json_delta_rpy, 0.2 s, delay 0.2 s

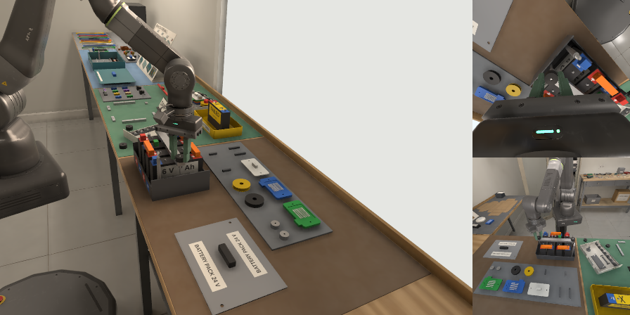R 422 -310 977, 0 0 -100, -50 86 0, 27. Base. Camera -27 -1010 1433, 60 64 -48, 75 -66 8

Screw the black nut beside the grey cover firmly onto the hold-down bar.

{"arm": {"position": {"x": -0.2, "y": 0.3, "z": -0.1}, "rotation": {"roll": 0.2, "pitch": 0.0, "yaw": -25.9}, "grip": 0.00}}
